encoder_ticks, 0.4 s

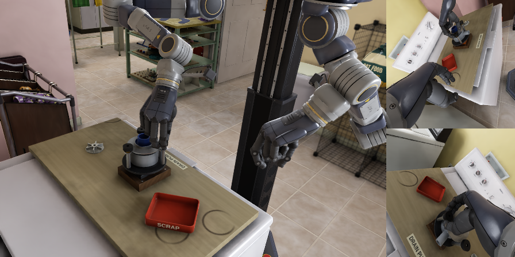R joints 18 85 -102 99 49 -60 66, 474 42 142, 0 -1 -100, 88 48 0, 21, tips 15 28 124, 24 63 126, 6 64 125, -10 40 66, -22 39 60. L joints 92 42 -68 117 73 -95 -35, 366 295 172, 0 0 -100, -71 70 0, 27, tips 15 -26 124, 24 -68 125, 6 -68 125, -10 -40 66, -21 -39 59. Torso joints 724. Base. Camera 913 550 567, -64 -59 -49, -71 70 7
2252,3013,885,3172,2603,1369,2795,21,15,28,124,24,63,126,6,64,125,-10,40,66,-22,39,60,3099,2522,1278,3376,2877,964,1648,27,15,-26,124,24,-68,125,6,-68,125,-10,-40,66,-21,-39,59,724,0,0,2048

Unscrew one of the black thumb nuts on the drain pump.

2308,3054,852,3092,2967,1609,2175,4,15,37,121,23,59,124,6,59,124,-9,40,62,-20,39,55,3100,2520,1277,3375,2875,965,1646,28,15,-26,124,24,-69,125,7,-69,125,-10,-40,66,-21,-40,59,725,0,0,2048
